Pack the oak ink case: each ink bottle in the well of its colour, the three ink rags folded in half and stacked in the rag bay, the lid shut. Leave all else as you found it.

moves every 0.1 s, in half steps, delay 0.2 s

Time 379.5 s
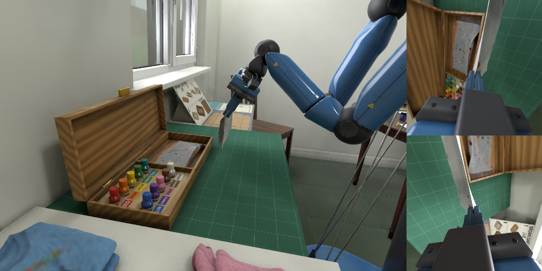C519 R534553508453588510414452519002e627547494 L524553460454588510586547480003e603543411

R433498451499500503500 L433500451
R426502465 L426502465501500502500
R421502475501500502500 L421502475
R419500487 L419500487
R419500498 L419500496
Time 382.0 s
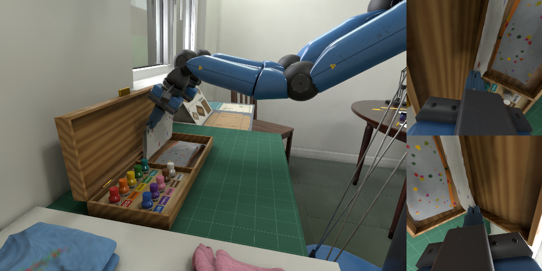C519 R474561498451586511416450519002e583514491 L463562450451587510585549481003e565517413

hold
hold
hold
hold
hold
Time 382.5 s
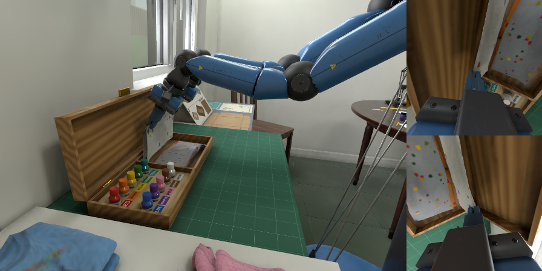C519 R474562498451586511416450519002e583514491 L464562450451587510585549481003e565517413

hold
hold
hold
R500506500 L500506500
R500514500 L500514500
R500522500 L500522500
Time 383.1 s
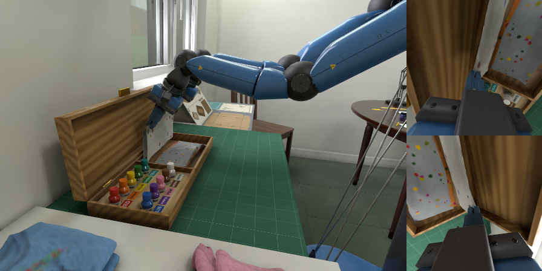C519 R474562498451586511416450519002e583514491 L464562450451587510585549481003e565517413

R504526499 L504526499502502499500
R514526497 L514524497
R522524496 L524522495
R528520493 L528520495
R528518493 L528518493
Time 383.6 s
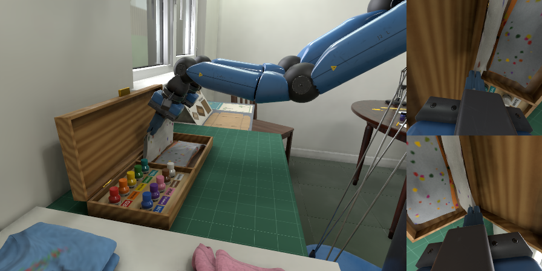C519 R475568497451587511415450519002e584516490 L465568450452587511585549480003e567518412

R528520495 L528520493
R528522495 L528522495
R528522493 L528522495
R528520493 L528520493
R528520493 L528520493
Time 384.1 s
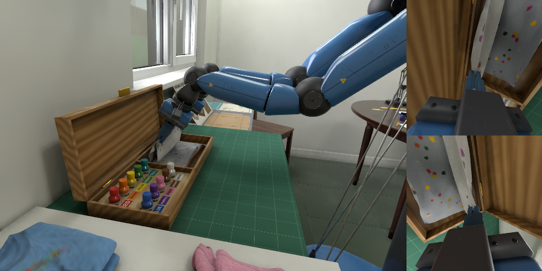C519 R483574496451586511416450519002e591525490 L472574448452587511585549481003e574527410

R528520493 L528520493
R528520493 L528520493
R528520493 L528520493
R530522495 L528520493
R528522495 L526520494
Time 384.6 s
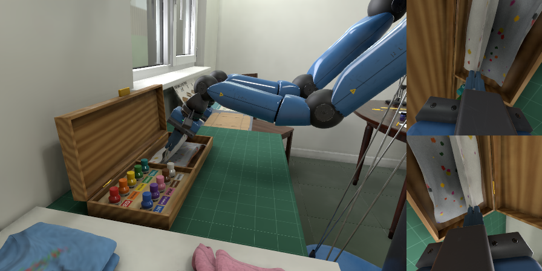C519 R490579494451586511416450519002e599531489 L480579447452587511585549480003e581533408

R528520493 L526520494
R528520493 L528520493
R526518496 L526518494
R520514496 L522516496
R518514497 L516512498
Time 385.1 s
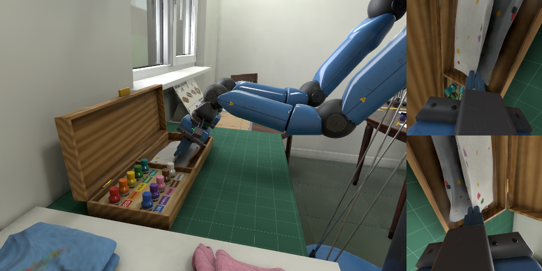C519 R498585492451586511416450519002e606537488 L487585445452587511585549480003e588538405

R514510497 L512508497
R510508498 L510506498
L506504498
R502500499 L502502499
hold
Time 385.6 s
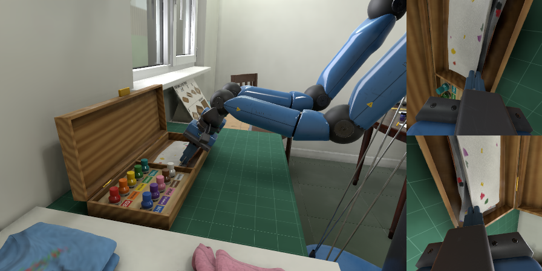C519 R502589491451586511416450519002e611540488 L491589444452587511585549480003e592541404

hold
L500498500
hold
hold
L500498500
hold
L500498500
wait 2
R500500500500500500515 L500498500500500500515
R500500500500500500513 L500498500500500500513
R500498500
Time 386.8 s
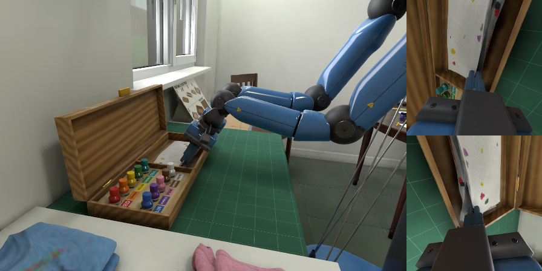C519 R502589491451586511416450519002e611540488 L492589444452587511585549480003e592541404

hold
hold
hold
hold
hold
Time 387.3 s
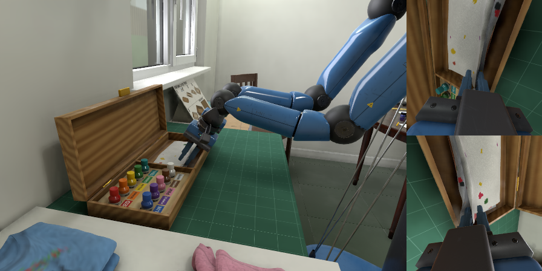C519 R502589491451586511416450519015e611540488 L492588444452587511585549480016e592541404

hold
R506490500 L506490500
R512478497 L514478497
R519468494 L522466496
R526460496 L524456495500498500500
R535456501 L519446494503494501500
R542458507 L511438496506488500500
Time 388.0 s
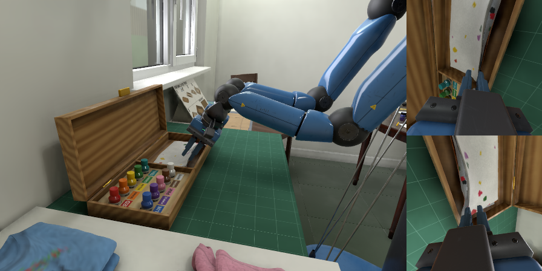C519 R505583490451586511416450519015e613541488 L495583443452587511585549481016e594542403

R548468518499500498500 L501440497513480499500
R553480526 L489446500517474500500
R556486532499500498500 L483448500519472499500
R556488532 L483444500519470499500
R556488532499500498500 L483444500519470499500
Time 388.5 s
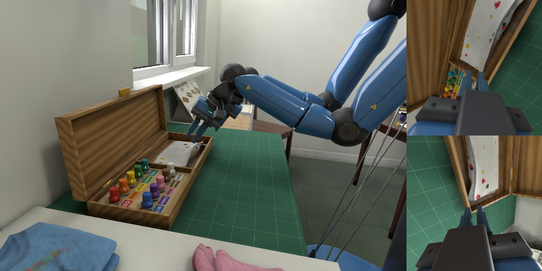C519 R518575495451587510415450519015e622545489 L495567443450586512586550501016e594542403

R556486532 L483444500519472499500
R556486532501500497500 L483446500519472499500
R555488530500500496500 L482446498519470499500
R547488526 L480448499519470499500
R539490523 L478450500520472501500
